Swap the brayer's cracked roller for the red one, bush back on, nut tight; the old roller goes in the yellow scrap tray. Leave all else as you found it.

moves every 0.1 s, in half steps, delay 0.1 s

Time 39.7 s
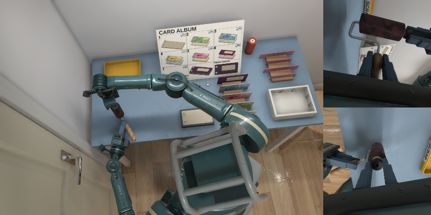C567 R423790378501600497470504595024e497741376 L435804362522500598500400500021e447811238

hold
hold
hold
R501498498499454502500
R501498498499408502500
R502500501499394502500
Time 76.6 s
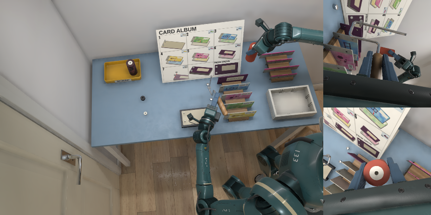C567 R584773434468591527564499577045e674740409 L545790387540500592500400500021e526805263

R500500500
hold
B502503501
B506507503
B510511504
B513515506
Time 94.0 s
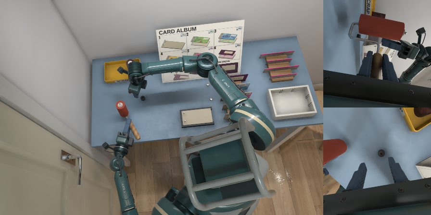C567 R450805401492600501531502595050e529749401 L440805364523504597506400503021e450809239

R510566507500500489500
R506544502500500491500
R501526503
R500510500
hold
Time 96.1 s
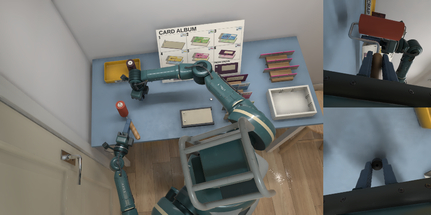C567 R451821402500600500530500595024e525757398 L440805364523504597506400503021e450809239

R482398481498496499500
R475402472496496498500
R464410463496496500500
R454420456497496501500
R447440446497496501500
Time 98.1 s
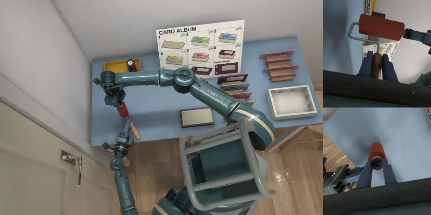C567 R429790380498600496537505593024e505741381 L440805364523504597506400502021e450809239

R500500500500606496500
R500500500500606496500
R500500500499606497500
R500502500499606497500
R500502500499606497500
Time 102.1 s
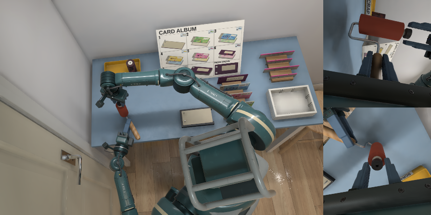C567 R429790380498600496405500530034e504741381 L440805364523504597506400503021e450809239

R500498500502394505500
R500498500502394505500
R500500500503394503500
R500500500501394503500
R500500500501394503500
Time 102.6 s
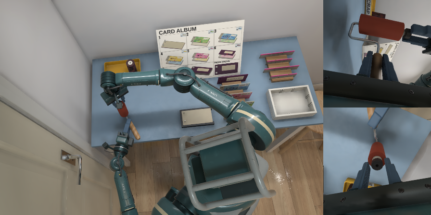C567 R429790380498600496425496434034e505741381 L440805364523504597506400503021e450809239

R500500500500394504500
R500500500502394505500
R500500500503394503500
R500500500501394503500
R500498500501394503500
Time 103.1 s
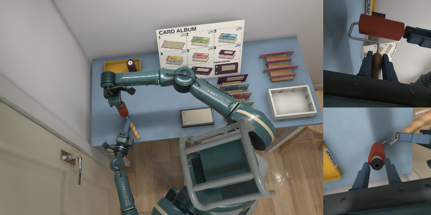C567 R429790380498600496518496402034e505741381 L440805364523504597506400503021e450809239

R500498500501394503500
R500500500502394505500
R501500498502394505500
R502500501501392503500
R500500500501394503500
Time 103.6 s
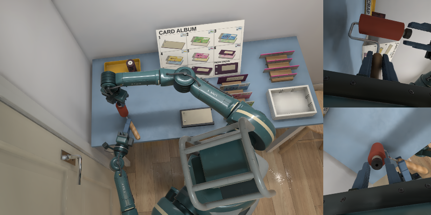C567 R429790380498600496593500464034e505741381 L440805364523504597506400503021e450809239

R500500500501394503500
R500500500501394503500
R500500500503394503500
R500498500502394505500
R500498500501394503500
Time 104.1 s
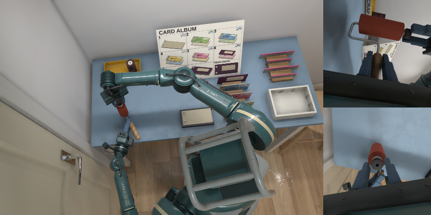C567 R429790380498600496579504561034e504741381 L440805364523504597506400503021e450809239

R500500500501394503500
R501500498501418503467
R500500500501462503500
R500500500500492500500
hold
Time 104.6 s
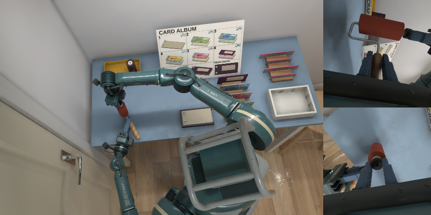C567 R429790380498600496523505597024e505741381 L440805364523504597506400503021e450809239

hold
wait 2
R500500500501546498500
R500500500499592497500
R500500500499604497500
R500500500499606497500
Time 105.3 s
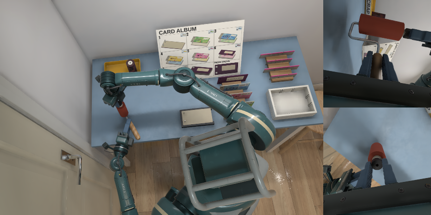C567 R429790380499600496555504583024e504741381 L440805364523504597506400502021e450809239

R500500500499606497500
R500500500499606497500
R500500500499606497500
R500500500499608497500
R500500500499606497500
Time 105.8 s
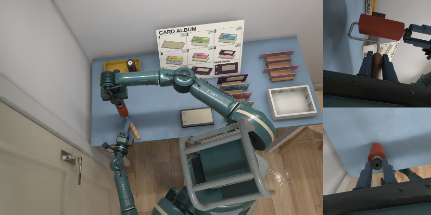C567 R429790380499600496600501497024e504741381 L440805364523504597506400503021e450809239

R500500500499606497500
R500500500499606497500
R498500499499606497500
R498500499501608498500
R500500500501608498500
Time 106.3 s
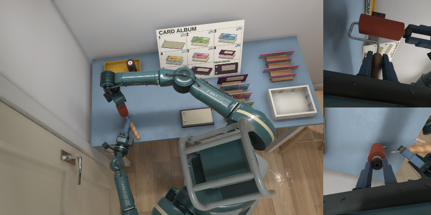C567 R429790380499600495550496413024e504741380 L440805364523504597506400502021e450809239

R500500500501606498500
R499502502499606497500
R500502500499606497500
R500500500500608496500
R500500500500606496500
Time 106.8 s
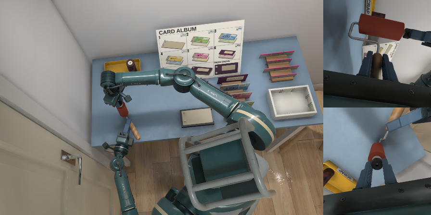C567 R429790380498600495451495413024e505741381 L440805364523504597506400502021e450809239

R500500500500606496500
R500500500500608496500
R500500500500606496500
R500500500499606497500e501508503
R500500500499606497500
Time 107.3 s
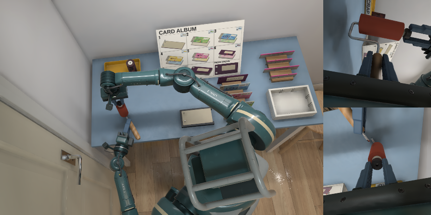C567 R429790380499600495400499497024e504740381 L440805364523504597506400502021e450809239

R500500500500606496500
R500500500500606496500
R500500500499606497500
R500500500499598497510
R500500500501562498500
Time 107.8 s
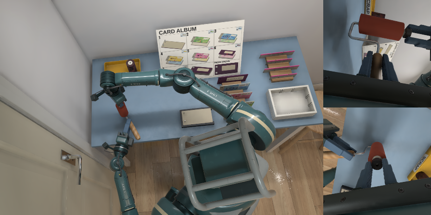C567 R429790380499600495445503583024e504741380 L440805364523504597506400502021e450809239

R498500499502522501500
R500500500
hold
hold
hold
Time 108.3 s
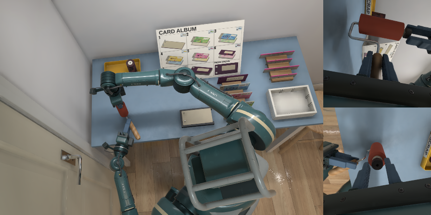C567 R429790380498600496470503595034e505741381 L440805364523504597506400503021e450809239

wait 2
R500500500499454502500
R500500500501408503500
R500500500503396503500
R500498500503394503500
R500498500501394503500
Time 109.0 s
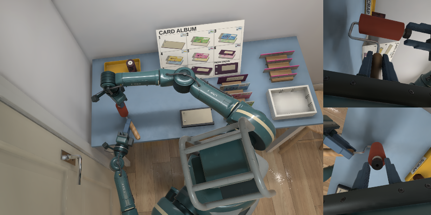C567 R429791380498600496425502566034e505741381 L440805364523504597506400503021e450809239

R500500500501394503500
R500500500500392504500
R500500500500394504500
R501500498502394505500
R501500498503396503500
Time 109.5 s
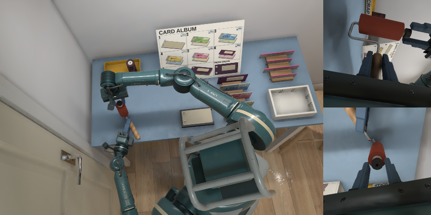C567 R429790380498600495405497469034e505741381 L440805364523504597506400503021e450809239

R500500500503394503500
R500500500501394503500
R500500500501394503500
R500500500500394504500
R500500500500394504500
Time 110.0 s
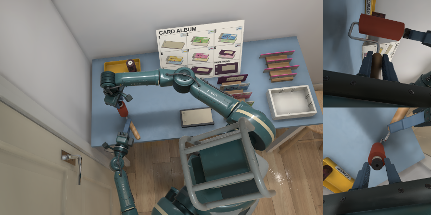C567 R429790380499600496476496403034e504741381 L440805364523504597506400503021e450809239

R500500500503394503500
R500500500503394503500
R500498500500394504500
R500498500500394504500
R500500500501394503500
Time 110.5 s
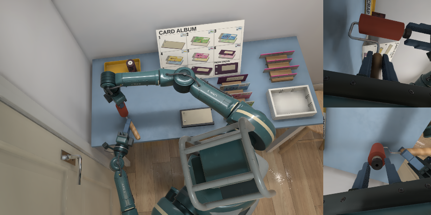C567 R429790380498600496570498429034e505741381 L440805364523504597506400503021e450809239

R500500500503392503500
R500500500503394503500
R500500500501394503500
R501500498501394503500
R501500498501394503500
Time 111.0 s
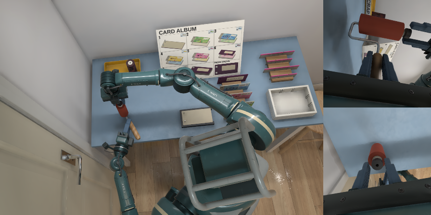C567 R429790380499600496597502523034e504741381 L440805364523504597506400503021e450809239

R500500500501392503500
R500500500500392504500
R500500500502400505467
R502500501501440503500
hold
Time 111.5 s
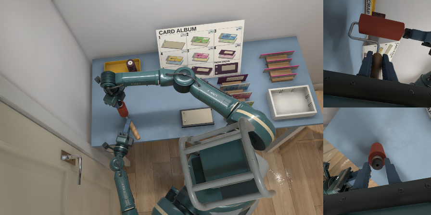C567 R429790380498600496532505595028e505741381 L440805364523504597506400503021e450809239

R500500500500498500500
hold
hold
R500500500499546497500
R500500500500592496500
R500500500499604497500
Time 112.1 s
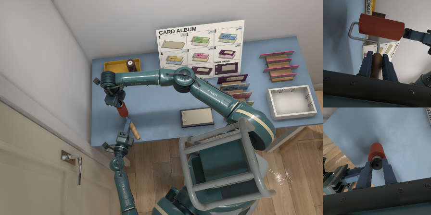C567 R429791380498600496538505592024e505741381 L440805364523504597506400503021e450809239

R500500500499606497500
R500500500499606497500
R500500500499606497500
R500500500499606497500
R500500500499606497500
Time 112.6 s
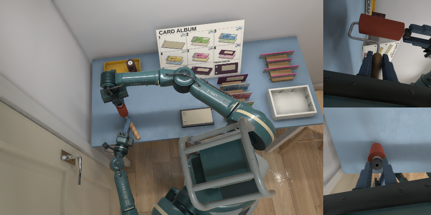C567 R429790380499600496599502517024e504741381 L440805364523504597506400503021e450809239

R500500500499606497500
R500500500499608497500
R498500499501606498500
R498500499501606498500
R500500500501606498500
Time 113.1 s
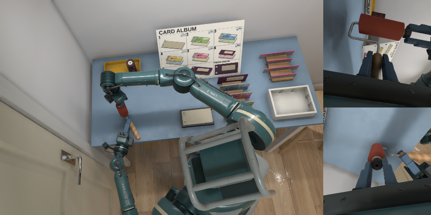C567 R429790380499600495565497424024e504741380 L440805364523504597506400502021e450809239

R500500500499606497500
R499500502499606497500
R500502500500608496500
R500500500500606496500
R500500500502606496500
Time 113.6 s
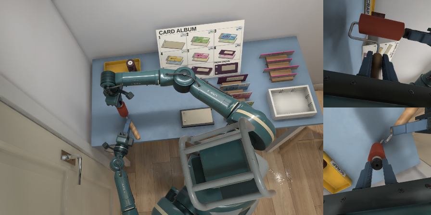C567 R429790380499600495469495405024e505741381 L440805364523503597506400502021e450809239

R500500500502608496500
R500500500500606496500
R500500500499606497500
R500500500499606497500
R500500500499606497500
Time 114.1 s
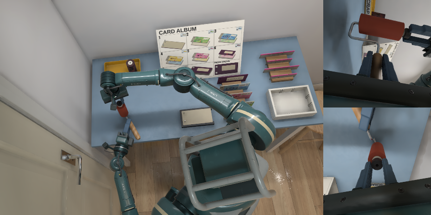C567 R429791380498600496403497476024e505740381 L440805364523504597506400502021e450809239

R500500500499606497500
R500500500499606497500e496508500
R500500500499606497500
R500500500499606497500
R500500500499600497510
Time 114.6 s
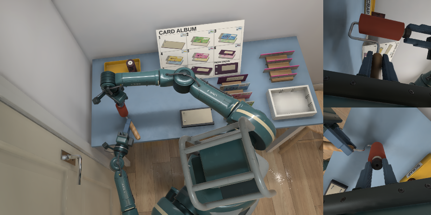C567 R429791380499600496429502570024e504741381 L440805364523504597506400502021e451809239

R500500500501562498500
hold
hold
R500500500499500502500
hold
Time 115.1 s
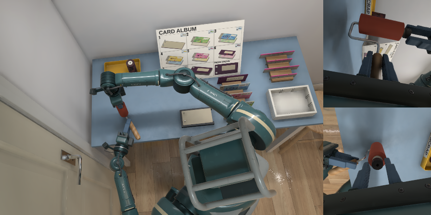C567 R429791380499600496470503595034e504741381 L440805364523504597506400503021e450809239

R500500500
R500500500500492500500
R500500500502454501500
R500500500501414503500
R500498500501398503500
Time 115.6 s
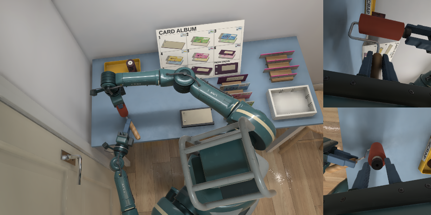C567 R429791380498600496456503590034e505742381 L440805364523504597506400503021e450809239

R500498500503394503500
R500500500503392503500
R500500500501394503500
R500500500500394504500
R500500500502392505500
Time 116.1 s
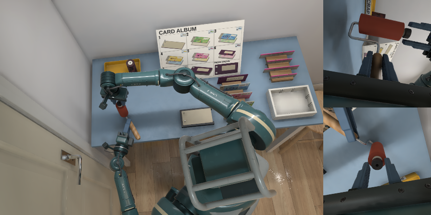C567 R429791380499600496401499511034e504741380 L440805364523504597506400503021e450809239

R500500500503394503500
R500500500503394503500
R500500500501394503500
R500500500501394503500
R501498498500394504500
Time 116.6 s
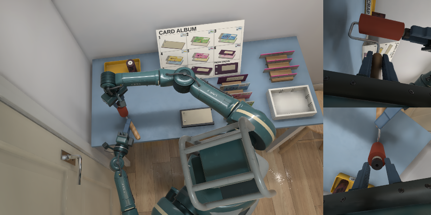C567 R429791380499600496439496421034e504741381 L440805364523504597506400503021e450809239

R501498498500394504500
R500500500503394503500
R500500500503394503500
R500500500501394503500
R500500500500394504500
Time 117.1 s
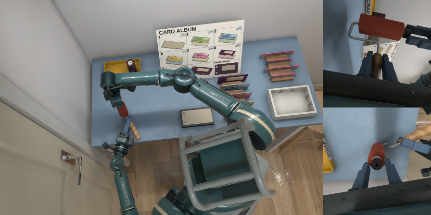C567 R429791380498600496536497407034e505741381 L440805364523504597506400503021e450809239

R500500500500394504500
R500500500501394503500
R500500500503394503500
R500498500503394503500
R502498501501394503500
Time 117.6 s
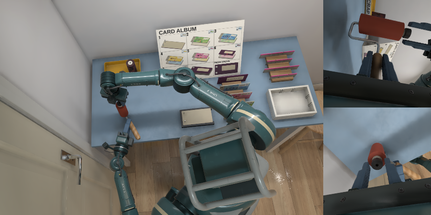C567 R429791380498600496599501483034e505741381 L440805364523504597506400503021e450809239

R501500498501394503500
R500500500501394503500
R500500500501394503500
R500500500500394504500
R500500500500400504466
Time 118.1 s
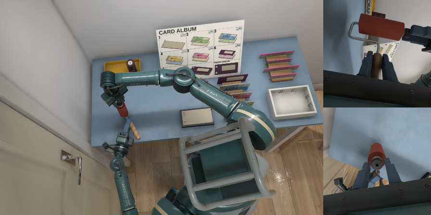C567 R429791380499600496566504575034e504741381 L440805364523504597506400503021e450809239

R500500500501440503500
hold
hold
R500500500500500500500
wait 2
R501500498501546498500
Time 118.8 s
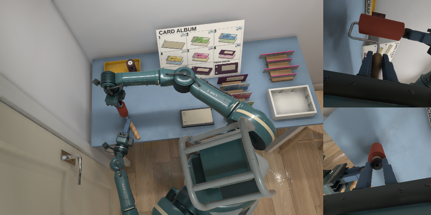C567 R429791380498600495524505597024e505741381 L440805364523504597506400503021e450809239

R501500498499592497500
R500500500499604497500
R500500500499604497500
R500500500497606497500
R500500500497606497500
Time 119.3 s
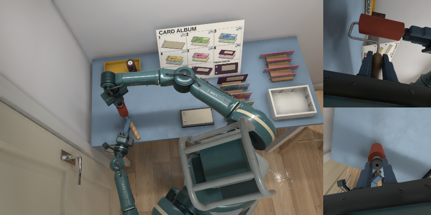C567 R429791380498600496584504555024e505741381 L440805364523504597506400502021e450809239

R500500500499606497500
R500500500499608497500
R500500500499608497500
R500500500499606497500
R498500499499606497500
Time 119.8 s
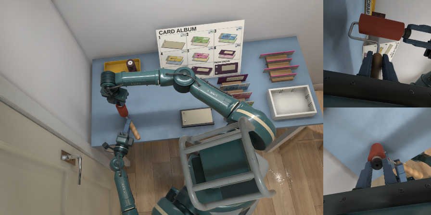C567 R429791380499600495590499457024e505741381 L440805364523504597506400503021e450809239

R498502499499608497500
R500502500501608498500
R500500500501606498500
R500500500499604497500
R500500500499606497500
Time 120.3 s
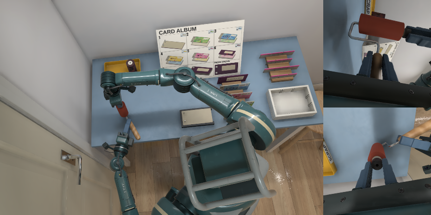C567 R429791380498600495510495401024e505741381 L440805364523503597506400502021e451809239

R500502500500608496500
R500502500500606496500
R500500500500606496500
R500500500500606496500
R500500500500606496500e501508498
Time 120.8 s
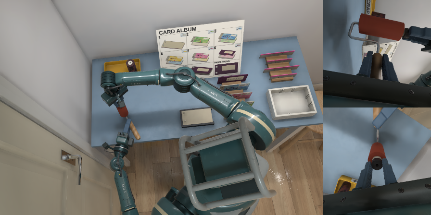C567 R429791380498600495420496440024e505741381 L440805364523503597505400502021e451809239

R500500500500606496500
R500500500500606496500
R500498500499606497500
R500500500499606497500
R500502500499606497500
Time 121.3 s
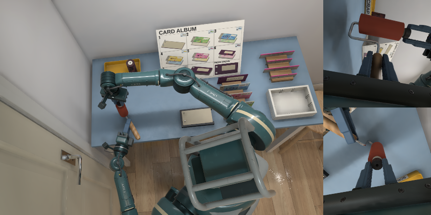C567 R429791380498600496407500536024e505741381 L440805364523504597506400502021e450809239

R500500500499608497500
R500500500499600497510
R500500500501562498500
R498500499500522500500
hold
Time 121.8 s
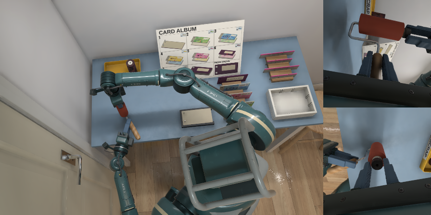C567 R429791380499600496469504595033e504741381 L440805364523504597506400502021e450809239

R500500500
hold
hold
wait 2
R500500500501454503500
R500500500503408503500
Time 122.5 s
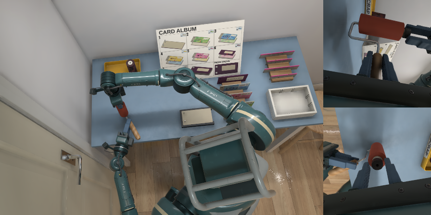C567 R429791380498600496466504594034e504741381 L440805364523504597506400503021e450809239

R500500500503394503500
R500500500501394503500
R500500500501394503500
R501500498501394503500
R501498498503394503500
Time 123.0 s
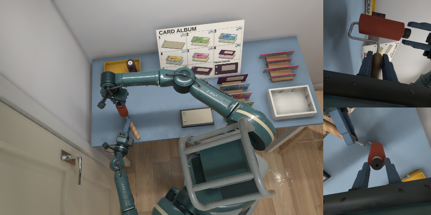C567 R429791380499600496402500521034e504741381 L440805364523504597506400503021e450809239

R500498500502394505500
R499500502500394504500
R500502500501394503500
R501500498503392503500
R500500500503394503500
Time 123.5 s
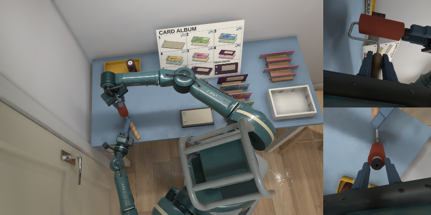C567 R429791380498600496432496427034e504741381 L440805364523504597506400503021e450809239

R501500503501394503500
R500500500501394503500
R501498498500394504500
R501498498500394504500
R500500500501394503500
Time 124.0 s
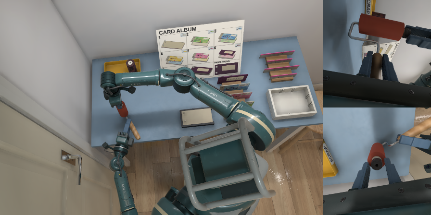C567 R429791380498600496527496404034e505741381 L440805364523504597506400503021e450809239

R500500500503392503500
R500500500502392505500
R500500500500394504500
R500500500501394503500
R500500500503394503500
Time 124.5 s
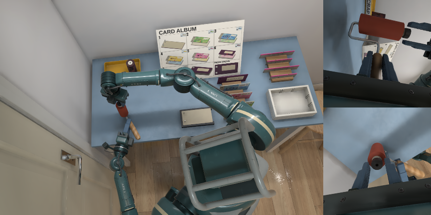C567 R429791380498600495596501473034e505741381 L440805364523504597506400503021e450809239

R500500500503394503500
R500500500501392503500
R500500500501394503500
R500500500501394503500
R502500501501394503500
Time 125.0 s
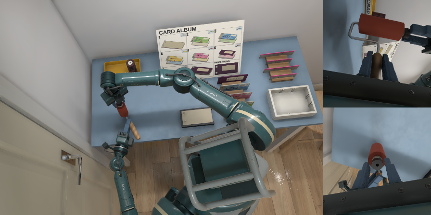C567 R429791380498600496573504568034e504741381 L440805364523504597506400503021e450809239

R500500500501402503466
R500500500501438503500
hold
hold
hold
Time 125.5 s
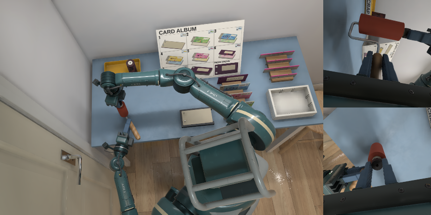C567 R429791380499600496524505597024e504741381 L440805364523504597506400503021e450809239

R500500500501546498500
R500500500499590497500
R500500500499602497500
R500500500499604497500
R500500500499604497500
